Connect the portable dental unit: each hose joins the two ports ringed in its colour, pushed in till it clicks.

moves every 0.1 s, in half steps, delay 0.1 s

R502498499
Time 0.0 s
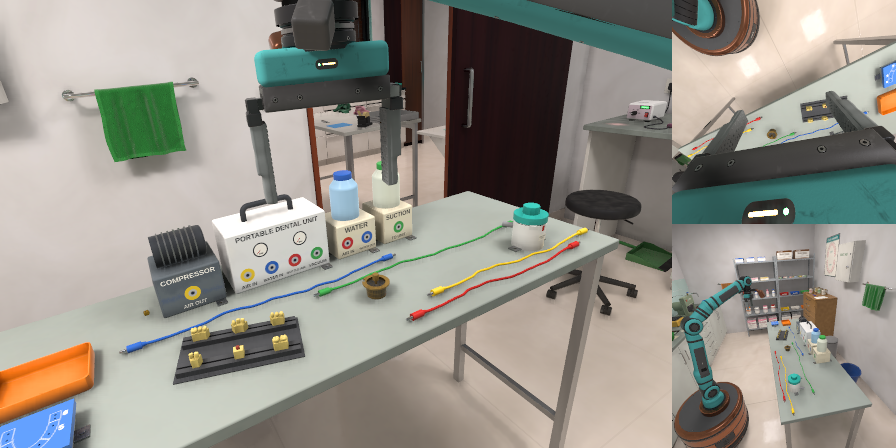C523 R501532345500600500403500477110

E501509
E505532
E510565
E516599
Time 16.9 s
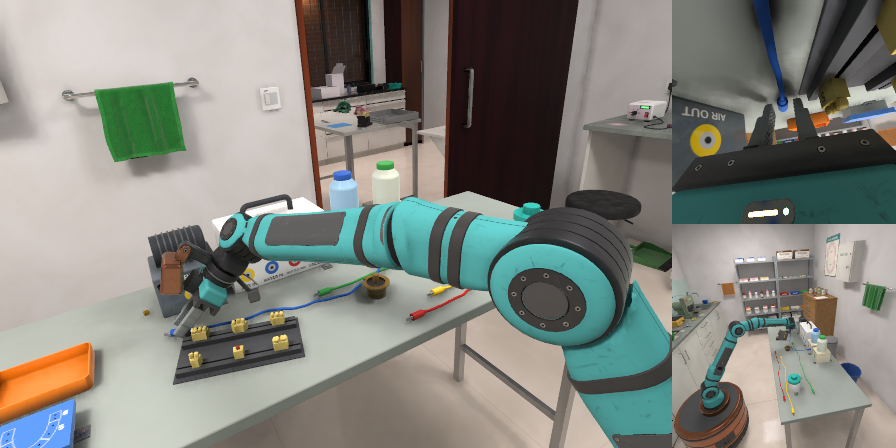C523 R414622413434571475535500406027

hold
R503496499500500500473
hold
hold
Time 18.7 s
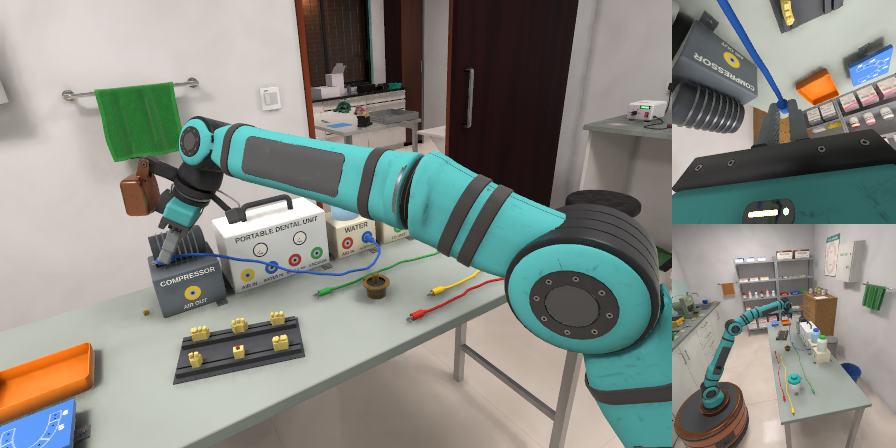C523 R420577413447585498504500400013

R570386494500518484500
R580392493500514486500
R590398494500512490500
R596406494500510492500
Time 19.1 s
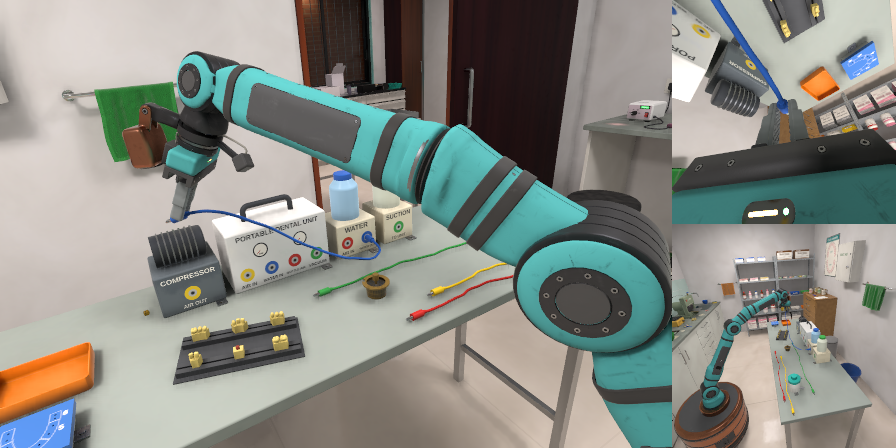C523 R432557412456590503493500400013

R604412496500506494500
R608418498500504496500
R612426498500504498500
R617434501500506500500
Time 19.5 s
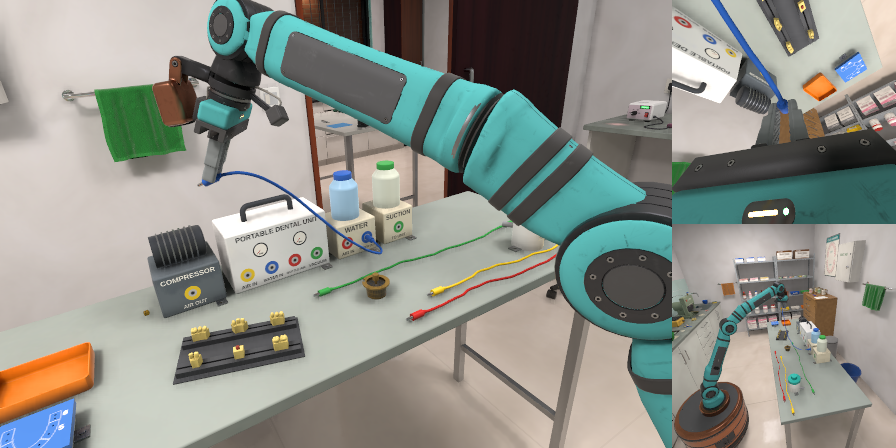C523 R451542412459591505489500401013

R621444504500506500500
R625462513501508504500
R622482520501512506500
R608514531501520510500
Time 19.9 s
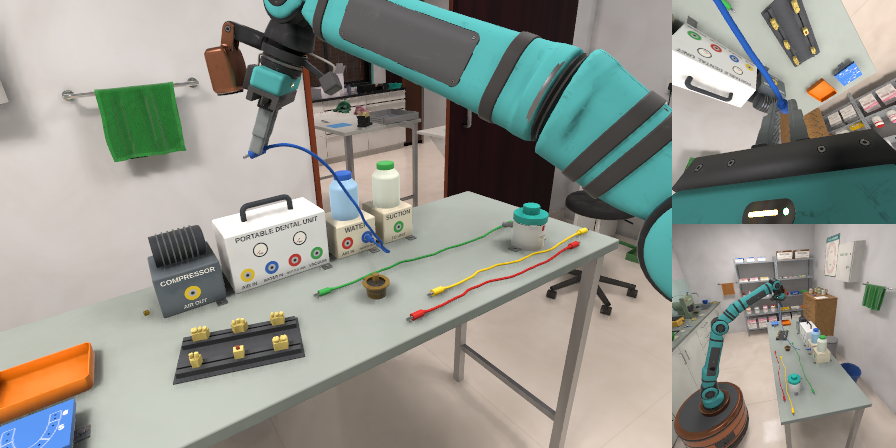C523 R472534413458590506485500401013

R586544538504526513500
R550578547505532515500
R521600551506538515500
R495612554506540513500
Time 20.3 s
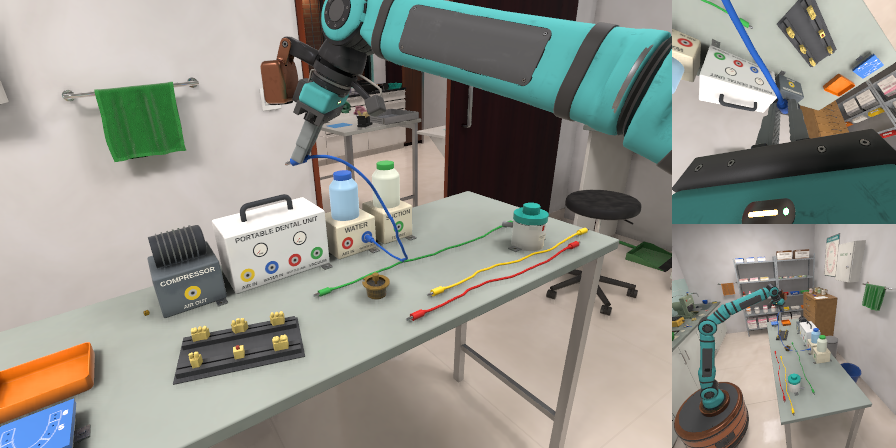C523 R486543421452586515469499405013

R481616552507540512500
R471614548509538511500
R465614545508536512500
R459612545509536511500
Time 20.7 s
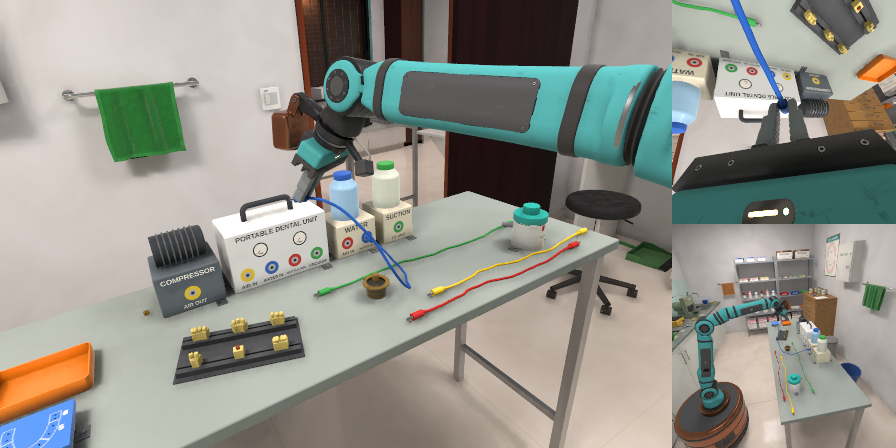C523 R481567431451581532444500417013

R456612546508536509500
R454610545509534508500
R453610543509534508500
R452610543510532507500
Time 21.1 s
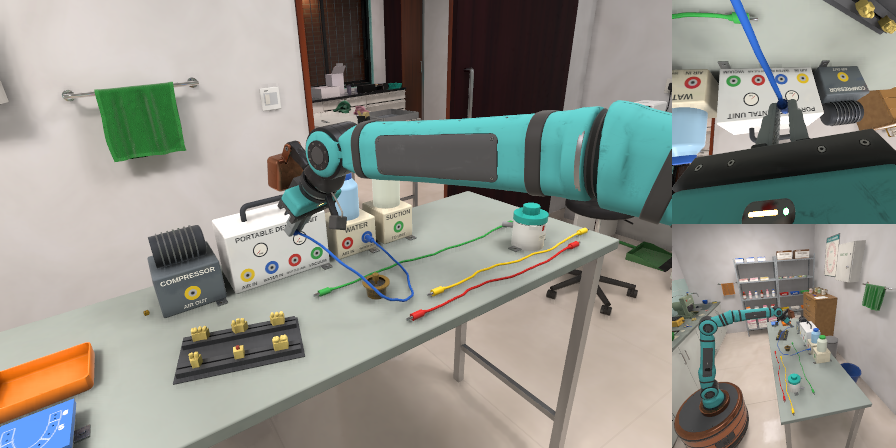C523 R474585439455577545429500429013

R453606538510532507500
R456598533508528506500
R461586531506524505500
R471568524505518503500
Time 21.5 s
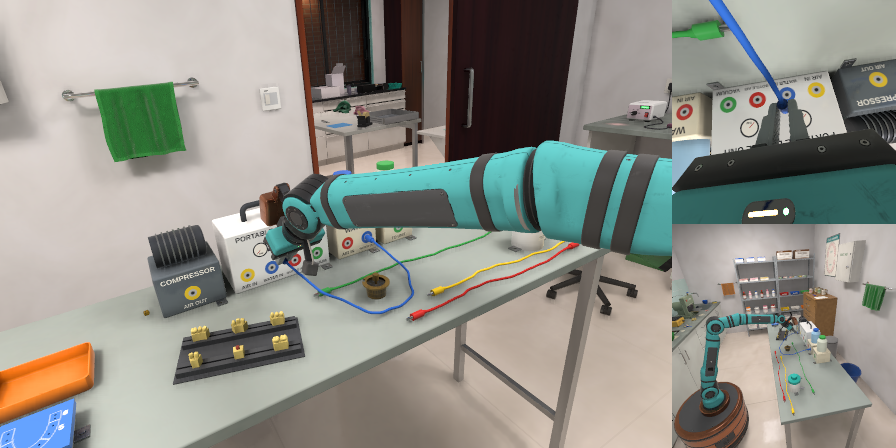C523 R465604446462573557417500444013

R479552517503514502500
R490528508503508502500
hold
hold
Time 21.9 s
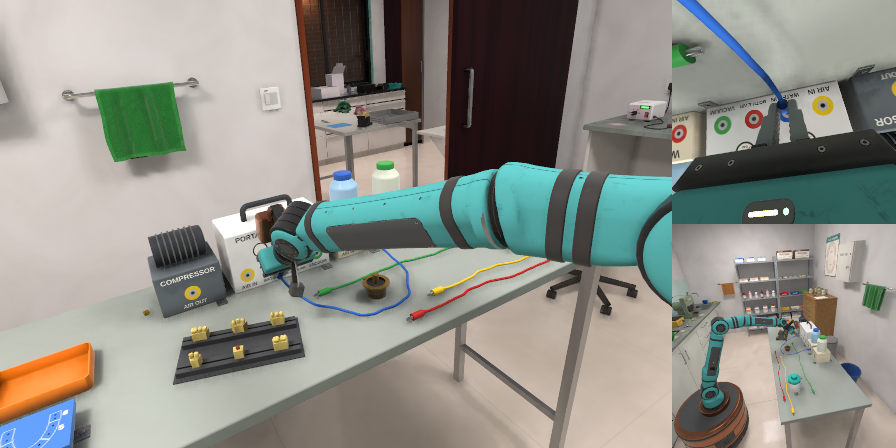C523 R462613449465571561413500451013

hold
hold
R498496503498502499500
R497496510
R495496513
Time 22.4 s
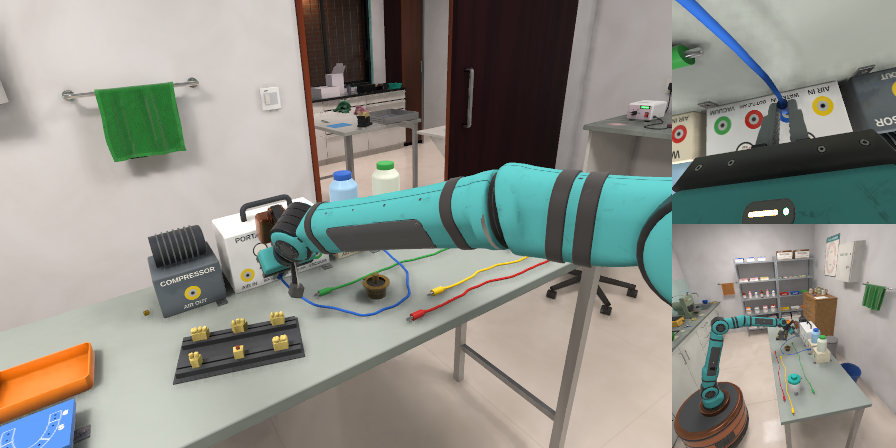C523 R462613449465571561413500451013

R496496511
R494496510
R493496512
R494498515
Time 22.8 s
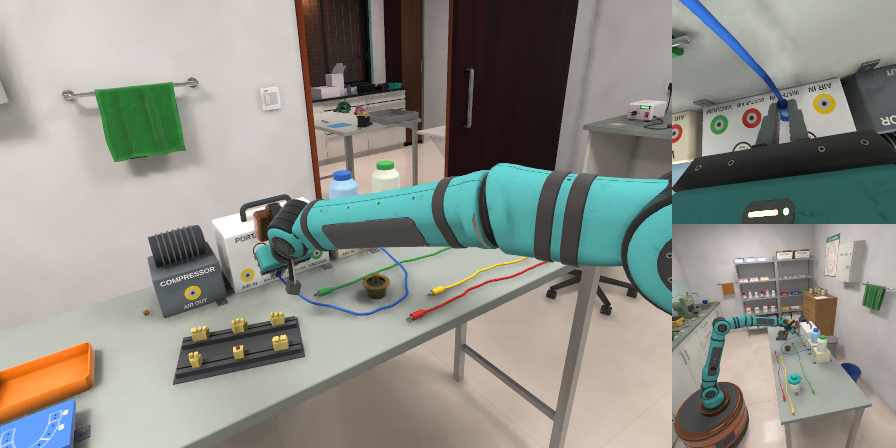C523 R460613452466572561413500451013

R493498517
R491500520
R489500524
R489500524
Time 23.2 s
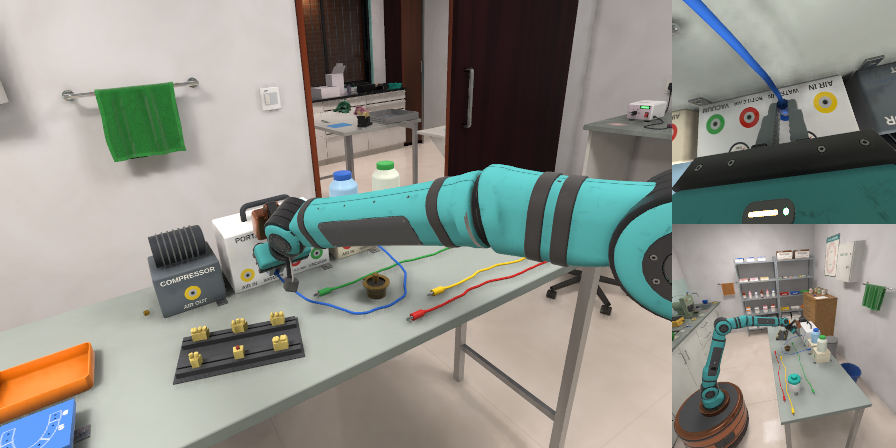C523 R459613453467573560412500452013

R488502525
R488502525
hold
hold
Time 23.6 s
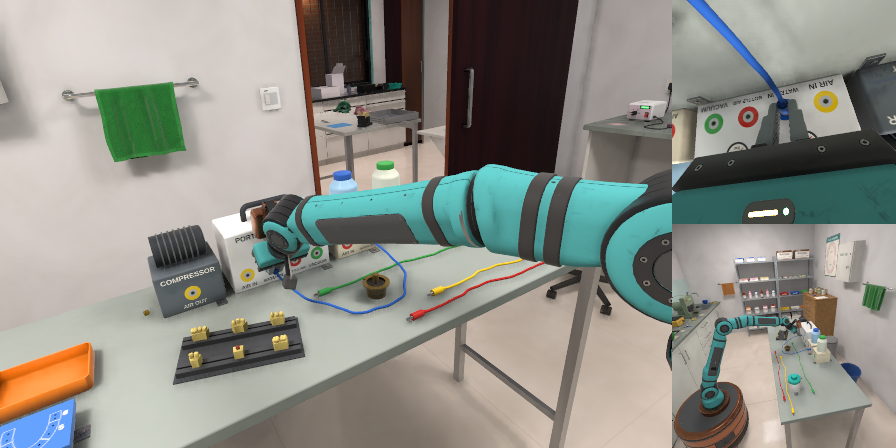C523 R459613454467574559412500452014

R493502517
hold
hold
R497498510
R500496504
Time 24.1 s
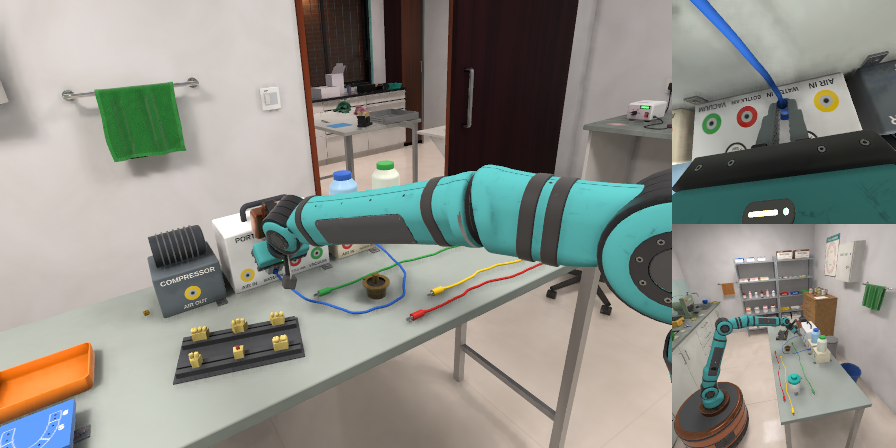C523 R458613455467573560413500452013

R502496501
R504496497
hold
hold
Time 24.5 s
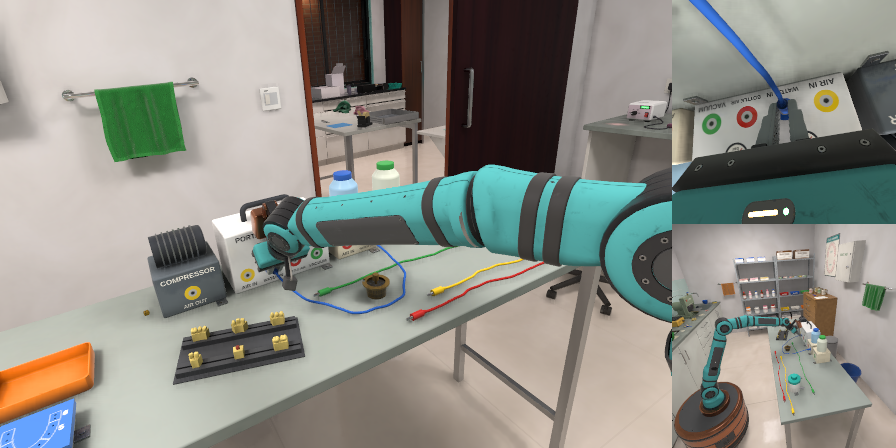C523 R458613455466572561413500451013

R503496499500500500525
R502496501
hold
hold
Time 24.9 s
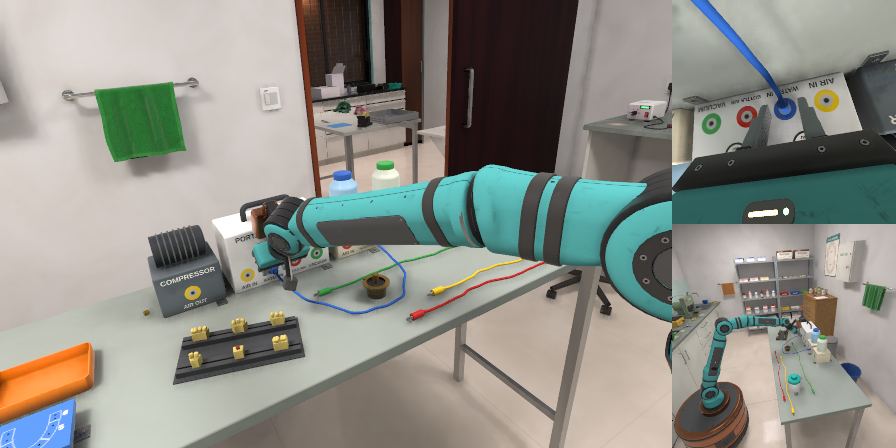C523 R458613455466572561413500451038

hold
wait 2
R512472491498498499500
R526450482498492499500
R548436476497480498500
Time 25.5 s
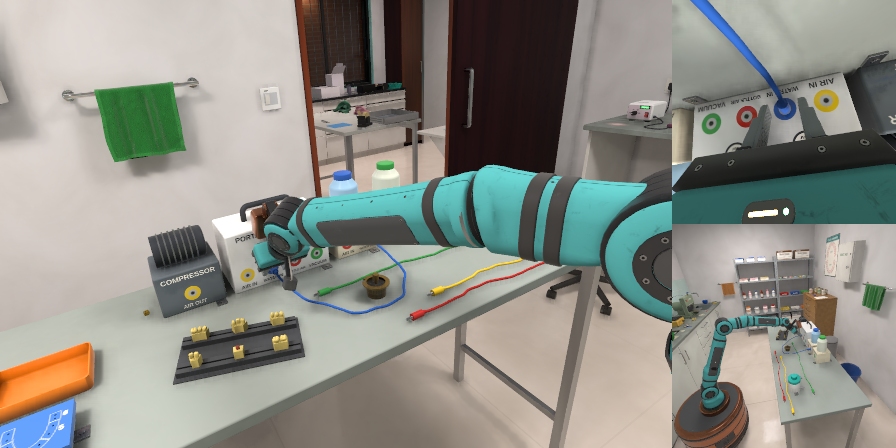C523 R459613455466572560413500451038

R566444478495468497500
R576462484493460496500
R580478487493456495500
R580492490494456495500
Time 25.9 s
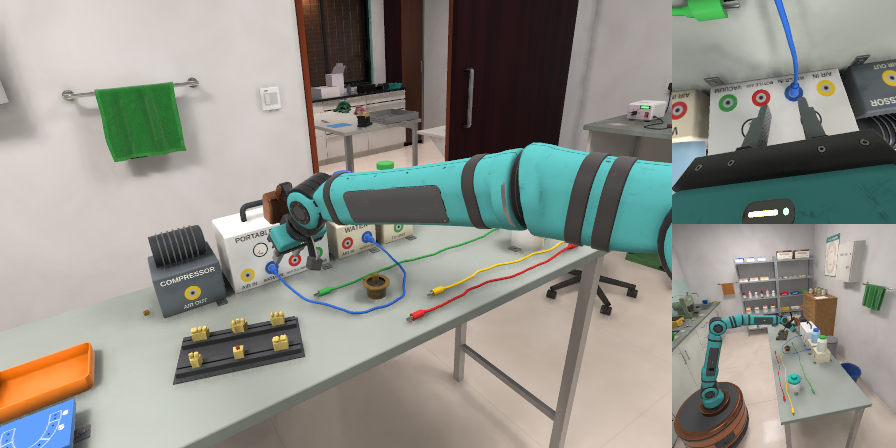C523 R469603451458574552422500437038

R582500491496456496500
R585504491496456496500
R588506490496456495500
R592504488497454495500
